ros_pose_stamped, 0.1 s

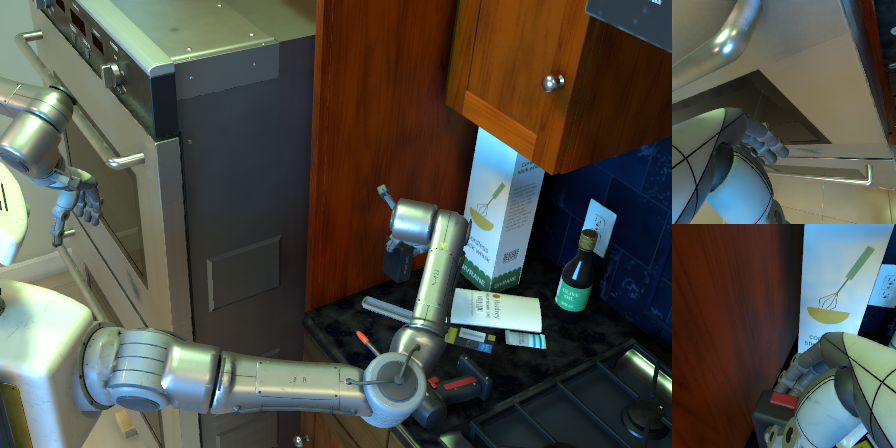R 660 -554 171, 31 46 -83, 75 -66 -8, 30, tips 15 27 134, 24 73 135, 6 73 135, -11 73 131. L 350 2 312, -11 9 -99, -98 13 13, 79, tips 11 -4 134, 25 -98 136, 6 -101 135, -11 -101 131. Camera -739 -675 1214, 80 15 -58, 22 -97 5
right_pose: {position: {x: 0.6597, y: -0.5540, z: 0.1708}, orientation: {x: -0.878, y: -0.382, z: -0.245, w: 0.153}}
right_gripper: {position: 0.0299}
right_thumb: {thumb_x: 0.0147, thumb_y: 0.0269, thumb_z: 0.1339}
right_index: {index_x: 0.0243, index_y: 0.0728, index_z: 0.1352}
right_middle: {middle_x: 0.0062, middle_y: 0.0732, middle_z: 0.1352}
right_ring: {ring_x: -0.0113, ring_y: 0.0733, ring_z: 0.1312}
left_pose: {position: {x: 0.3497, y: 0.0022, z: 0.3119}, orientation: {x: 0.655, y: -0.752, z: -0.073, w: 0.013}}
left_gripper: {position: 0.0790}
left_thumb: {thumb_x: 0.0109, thumb_y: -0.0042, thumb_z: 0.1344}
left_index: {index_x: 0.0246, index_y: -0.0977, index_z: 0.1357}
left_middle: {middle_x: 0.0064, middle_y: -0.1011, middle_z: 0.1353}
left_ring: {ring_x: -0.0113, ring_y: -0.1014, ring_z: 0.1312}

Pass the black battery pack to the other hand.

right_pose: {position: {x: 0.6224, y: -0.5239, z: 0.1942}, orientation: {x: -0.868, y: -0.407, z: -0.204, w: 0.199}}
right_gripper: {position: 0.0153}
right_thumb: {thumb_x: 0.0183, thumb_y: 0.0615, thumb_z: 0.1211}
right_index: {index_x: 0.0227, index_y: 0.0531, index_z: 0.1291}
right_middle: {middle_x: 0.0066, middle_y: 0.0617, middle_z: 0.1317}
right_ring: {ring_x: -0.0111, ring_y: 0.0678, ring_z: 0.1294}
left_pose: {position: {x: 0.3435, y: 0.0061, z: 0.3246}, orientation: {x: 0.615, y: -0.779, z: -0.123, w: 0.022}}
left_gripper: {position: 0.0831}
left_thumb: {thumb_x: 0.0104, thumb_y: -0.0012, thumb_z: 0.1338}
left_index: {index_x: 0.0246, index_y: -0.1008, index_z: 0.1355}
left_middle: {middle_x: 0.0064, middle_y: -0.1004, middle_z: 0.1353}
left_ring: {ring_x: -0.0113, ring_y: -0.1018, ring_z: 0.1313}
